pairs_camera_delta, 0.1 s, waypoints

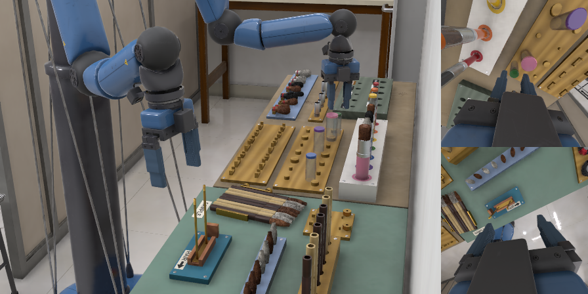R -80 41 1198, 12 94 33, -56 33 -76, 94. L 327 -120 1822, 2 92 39, -100 5 -6, 32. Base. Camera 704, -2 -92 -39

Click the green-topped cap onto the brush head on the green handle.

R: position x=+0 y=+0 z=+0 rotation rx=+0.0 ry=+0.1 rz=-0.3 | L: position x=+0 y=+6 z=+5 rotation rx=+0.1 ry=+0.5 rz=+0.2 | base forward=+0 left=+0 turn_left=+0.0
